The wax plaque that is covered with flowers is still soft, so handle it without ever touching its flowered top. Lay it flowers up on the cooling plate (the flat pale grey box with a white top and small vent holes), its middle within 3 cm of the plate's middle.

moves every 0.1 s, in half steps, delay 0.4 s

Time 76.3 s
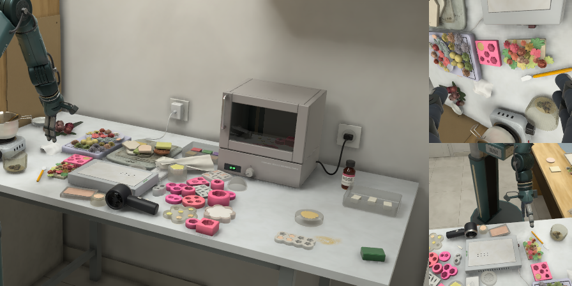C520 R391665723512585551464552423105t500440622i510559623m490559623e371568665

R501540497e500542500
R499538498e500542500
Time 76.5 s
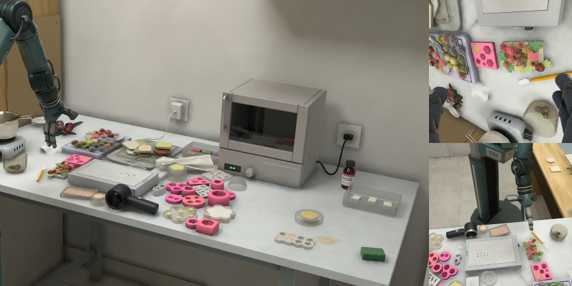C520 R391669723513585551464552423105t500440622i510559623m490559623e371573665

R499538498e499542498
R499536498e500540496
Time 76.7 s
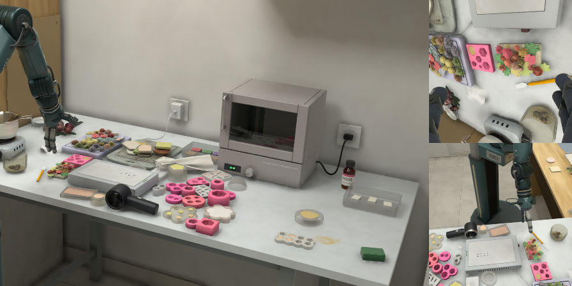C520 R391674723513585551464552423105t500440622i510559623m490559623e371577665

R499528498e501534493
R501518497e500522496
